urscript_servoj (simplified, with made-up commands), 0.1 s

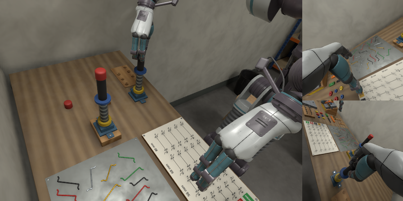R joints -8 80 20 131 82 -58 -2, 487 -363 230, 0 0 -100, 79 62 0, 21, tips 22 37 153, 34 80 155, 9 78 154. L joints 65 47 -49 132 41 -100 62, 584 143 256, 0 0 -100, -100 0 0, 119, tips 21 13 152, 30 -130 154, 6 -130 154. Torso joints 539. Base. Camera 874 216 644, -46 -56 -69, -83 55 11
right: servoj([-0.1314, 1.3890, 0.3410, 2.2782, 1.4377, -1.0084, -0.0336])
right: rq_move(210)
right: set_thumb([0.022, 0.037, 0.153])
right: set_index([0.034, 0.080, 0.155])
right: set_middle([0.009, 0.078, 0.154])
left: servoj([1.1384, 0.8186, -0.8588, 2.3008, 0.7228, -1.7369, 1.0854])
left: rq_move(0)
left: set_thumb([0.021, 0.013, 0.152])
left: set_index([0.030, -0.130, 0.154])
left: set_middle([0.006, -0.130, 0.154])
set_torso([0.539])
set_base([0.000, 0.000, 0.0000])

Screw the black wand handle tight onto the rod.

right: servoj([-0.0960, 1.4473, 0.2834, 2.2185, 1.6296, -0.9762, -0.3117])
right: rq_move(208)
right: set_index([0.034, 0.080, 0.154])
right: set_middle([0.009, 0.078, 0.153])
left: servoj([1.1372, 0.8190, -0.8591, 2.2998, 0.7227, -1.7355, 1.0850])
